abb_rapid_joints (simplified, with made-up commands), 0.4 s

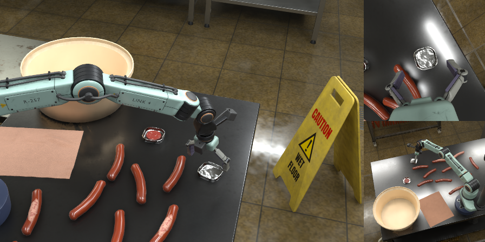R joints 68 74 6 44 -9 51 -39, 276 -508 51, 25 -9 -96, -35 -94 0, 92. Camera -684 -618 906, 78 15 -60, 23 -97 5
MoveAbsJ [68.1,73.6,5.6,44.3,-9.1,51.2,-39.0], v10, fine, tool0;
g_MoveTo 92.0;

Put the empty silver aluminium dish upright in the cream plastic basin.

MoveAbsJ [67.2,82.0,6.0,33.9,-8.9,53.1,-39.9], v150, fine, tool0;
